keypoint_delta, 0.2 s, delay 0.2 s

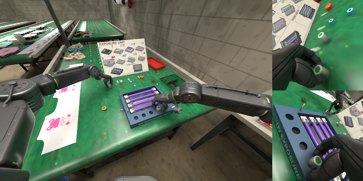R 126 415 308, 0 100 0, -78 0 62, 34, tips 13 16 104, 20 62 105, 6 63 105, -9 34 53, -19 33 48. L -209 442 548, 0 100 0, -48 0 -88, 14, tips 13 -26 104, 20 -54 105, 5 -52 105, -8 -34 54, -18 -33 49. Base. Head 0 42. Camera 471, 0 67 74, 100 0 0

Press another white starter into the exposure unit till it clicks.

R506455505496500502505500499t499500500i500500500m500500500r500500502l501500501 L500480500507499512494499488t501487496i499507498m500507498r500500497l501500498 B500500500 E499500
